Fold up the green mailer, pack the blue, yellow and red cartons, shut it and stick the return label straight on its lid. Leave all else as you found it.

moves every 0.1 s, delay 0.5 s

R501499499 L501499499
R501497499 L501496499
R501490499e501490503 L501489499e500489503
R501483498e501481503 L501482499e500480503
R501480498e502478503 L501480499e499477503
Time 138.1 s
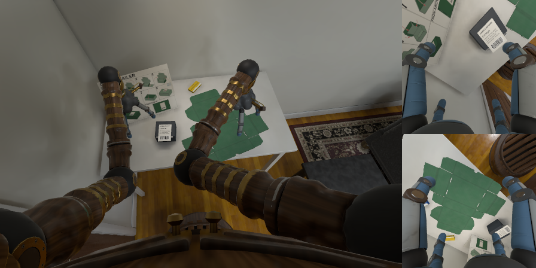C561 R547704395500600500400500495195t500390679i609500679m500609679r391500679e497641303 L414715398500600500600500505196t500610679i610500679m500390679r390500679e436665298

R502484498e502483503 L501484498e499482503
R501492499e502491503 L501491498e500490503
R501498499
hold
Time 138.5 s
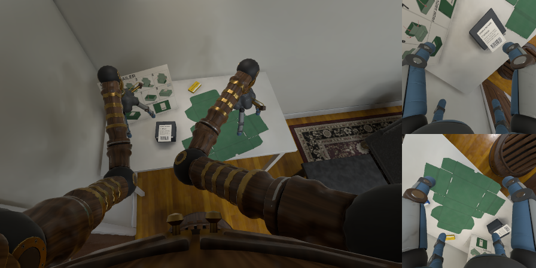C561 R547704395500600500400500495195t500390679i609500679m500609679r391500679e497641303 L414714398500600500600500505196t500610679i610500679m500390679r390500679e436665298

hold
R501499499
hold
Li504500498r496500498
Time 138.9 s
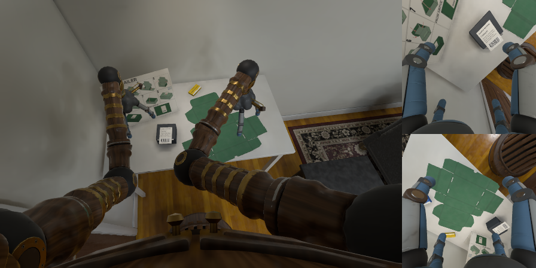C561 R547704395500600500400500495195t500390679i609500679m500609679r391500679e497641304 L414715398500600500600500505196t500610679i610500679m500390679r390500679e436665298

Li514500494r486500494
Li526500487r474500487
Li526500485r474500485
Li520500487r480500487
Li514500489r487500489
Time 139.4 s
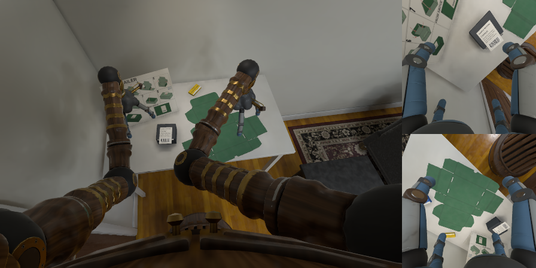C561 R547704395500600500400500495195t500390679i609500679m500609679r391500679e497641303 L414715398500600500600500505196t500610679i610500679m500390679r390500679e436665298

hold
hold
Li501500499
Ri505500498r495500498 Lr499500500
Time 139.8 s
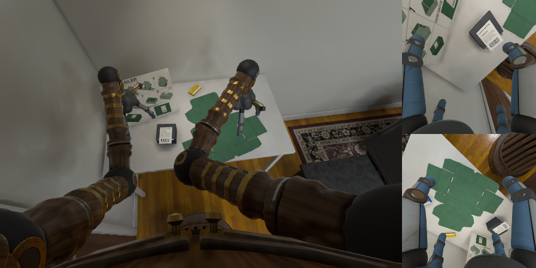C561 R547704395500600500400500495195t500390679i609500679m500609679r391500679e497641303 L414715398500600500600500505196t500610679i635500666m500390679r364500666e436665298

Ri515500494r485500494 Lr500500501
Ri526500487r474500487 Lr500500501
Ri530500482r470500482
Ri522500484r478500484
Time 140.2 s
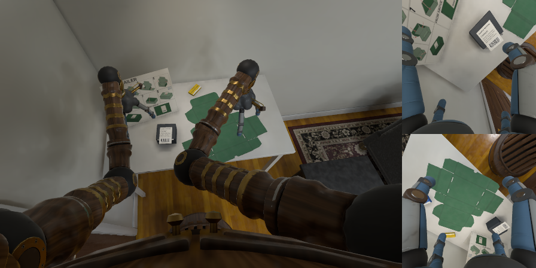C561 R547704395500600500400500495195t500390679i609500679m500609679r391500679e497641303 L414715398500600500600500505196t500610679i646500657m500390679r355500658e436665298

Ri511500491r489500491
Ri504500496r496500496 Lr499500499
Ri505500496r495500496
hold
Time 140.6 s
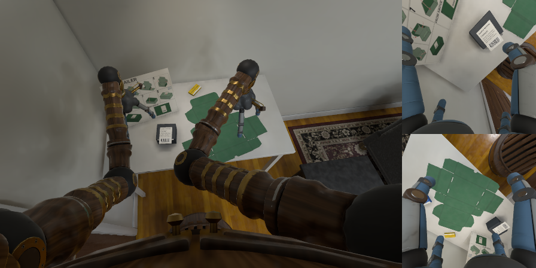C561 R547704395500600500400500495195t500390679i629500671m500609679r371500671e497641303 L414715398500600500600500505196t500610679i646500658m500390679r354500657e436665298

Re509507500
Re519517496
Re524522495
Re525521496
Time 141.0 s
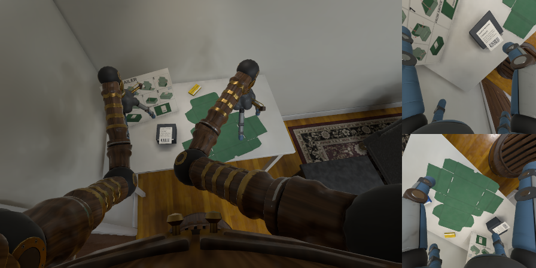C561 R547704395500600500400500495195t500390679i642500661m500609679r358500661e497641303 L414715398500600500600500505196t500610679i646500658m500390679r355500659e436665298

Re526519497
Re526517497
Re526516498
Re526514499
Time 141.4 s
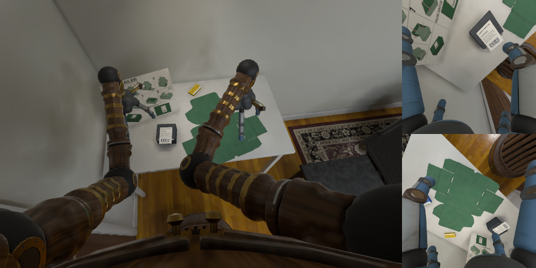C561 R547704395501600500400501495195t500390679i646500657m500609679r354500657e504648301 L414715398500600500600500505196t500610679i646500658m500390679r355500659e436665298

Re525512499
Re524510500
Re523509501
Re522508501
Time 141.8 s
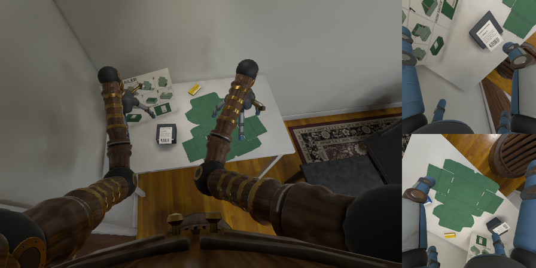C561 R547704395501600500400501495195t500390679i646500657m500609679r354500657e514656298 L414715398500600500600500505196t500610679i646500658m500390679r355500659e436665298

Re521507502
Re520506502
Re519505502
Re518504503
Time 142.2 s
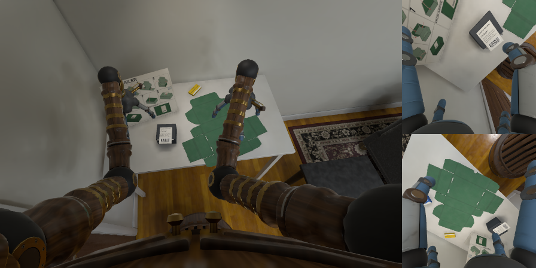C561 R547704395501600500400501495195t500390679i646500657m500609679r354500657e525662297 L414715398500600500600500505196t500610679i646500658m500390679r355500659e436665298

Re517504503
Re517503503
Re516502503
Re515501503
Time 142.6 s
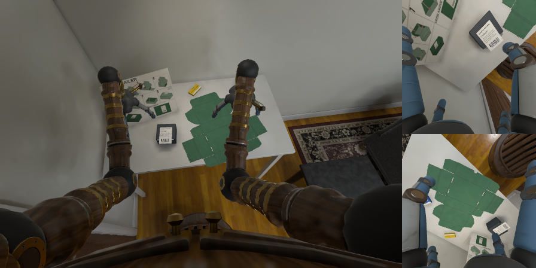C561 R547704395501600500400501495195t500390679i646500657m500609679r354500657e534665296 L414715398500600500600500505196t500610679i646500658m500390679r355500659e436665298

Re513501503
hold
hold
hold
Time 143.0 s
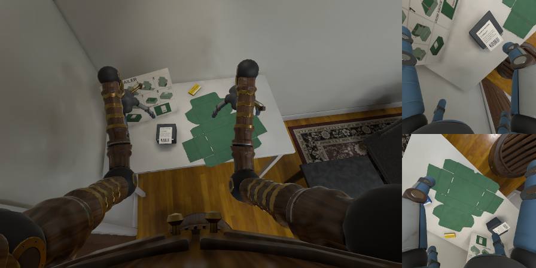C561 R547704395501600500400501495195t500390679i646500657m500609679r354500657e542667296 L414715398500600500600500505196t500610679i646500658m500390679r355500659e436665298

R498507496500500501500t500503500m500498500 L506505494501517500500t500497500m500502500
R496516493500500502500t500508500m500492500 L512511490501535500500t500492500m500508500
R496519491500500502500t500512500m500488500 L514514487501541500500t500488500m500512500
R496519491500500502500t500511500m500489500 L514513487501541500500t500489500m500511500
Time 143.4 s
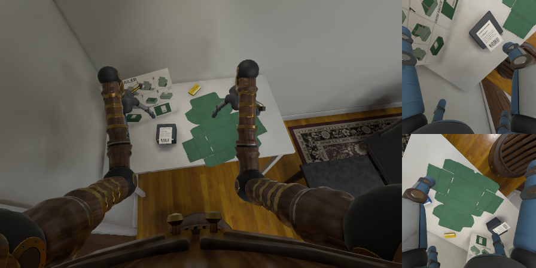C561 R547704395500600500400500495195t500390679i646500657m500609679r354500657e546667296 L413715398500600500600500505196t500610679i646500658m500390679r355500659e436665298

R496519491500500502500t500508500m500489500 L513514488501541499500t500492500m500511500
R496519492501500502500t500505500m500489500 L514514489501540499500t500495500m500511500
R495518492501500502500t500505500m500489500 L513514489501540499500t500495500m500511500
R495518492500500502500t500506500m500489500 L513514488501541499500t500494500m500511500
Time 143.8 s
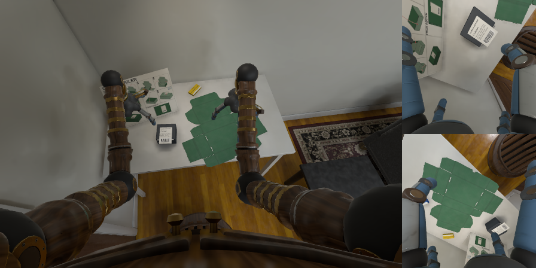C561 R546710393498600499400498495184t500398679i646500657m500602679r354500657e547669293 L418719395500600501593500464184t500602679i646500658m500398679r355500659e436667293

R496519492500500502500t500507500m500489500 L513514488501541499500t500493500m500511500
R495519492500500503500t500508500m500489500 L513514487502540499500t500492500m500511500
R496519491t500508500m500489500 L513513488502540499500t500492500m500511500
R496518491500500502500t500508500m500489500 L514514488502540499500t500492500m500512500
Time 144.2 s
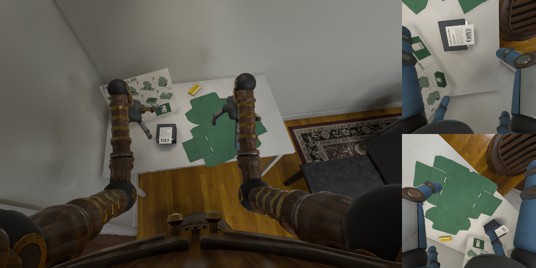C561 R543718390496600500400496495161t500408679i646500657m500588679r354500657e549671288 L423725390502600502554500416161t500592679i646500658m500412679r355500659e435670286

R495518492500500502500t500508500m500488500 L513514489503540499500t500492500m500512500
R495519492500500502500t500508500m500488500 L513514488503540499500t500492500m500512500
R495519492501500502500t500508500m500488500 L514514488503541498500t500492500m500512500
R496519492501500502500t500508500m500488500 L513514488503540498500t500492500m500512500
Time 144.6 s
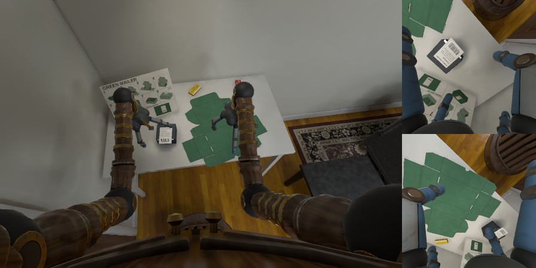C561 R541727387493600499400493495138t500417679i646500657m500575679r354500657e551672284 L429732385505600502495502400139t500583679i646500658m500425679r355500659e436672280

R496519492500500502500t500511500m500487500 L513514488504540498500t500489500m500512500
R495519492500500502500t500512499m500487498 L513514488504540498500t500488500m500513499
R495519492500500502500t500512500m500487493 L513514488504540498500t500488500m500513494
R496517492500500502500t500512500m500488489 L512513489504538498500t500487500m500512490
